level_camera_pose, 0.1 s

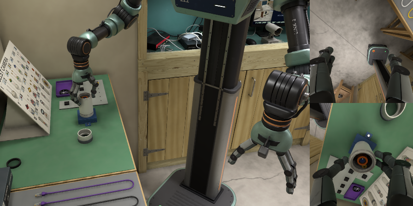R -281 682 1116, 0 100 0, -70 0 -72, 61, tips 0 -40 146, 12 38 146, -12 38 146. L 276 538 548, 0 100 0, -82 0 58, 126, tips 0 75 145, 12 -74 147, -12 -74 147. Base. Camera 1627, 1 53 85, 100 -3 0
R430671529500600500430500428061t500500500i500500500m500500500 L569635387500600500418500558126t500500500i500500500m500500500 B500500500

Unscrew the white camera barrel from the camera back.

R430670529500600500404500471061
